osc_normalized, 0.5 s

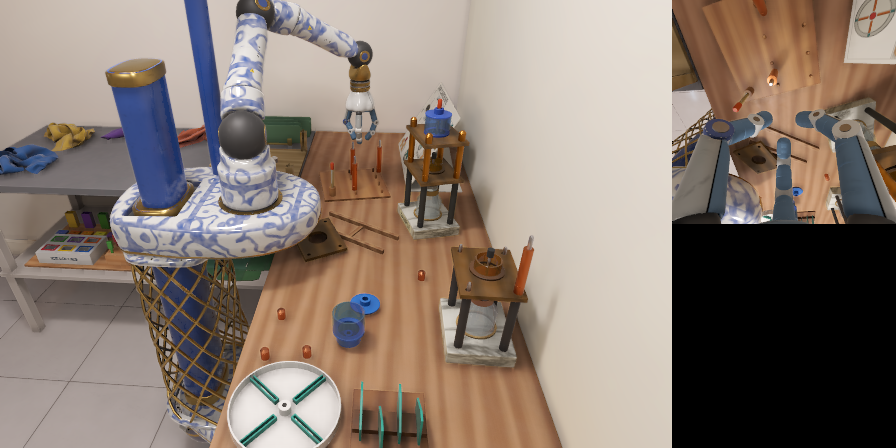R 318 397 215, 2 -1 -100, 84 -54 3, 31, tips 0 -24 147, 20 12 146, -21 12 146. Base. Camera 368 -997 762, -8 84 -53, 100 9 -1

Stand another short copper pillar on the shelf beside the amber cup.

[-0.113, 0.233, -0.237, 0.010, 0.011, -0.033, 0.55, 0.000, 0.000, 0.000, 0.000, 0.000, 0.000, 0.000, 0.000, 0.000, 0.000, 0.000, 0.000]
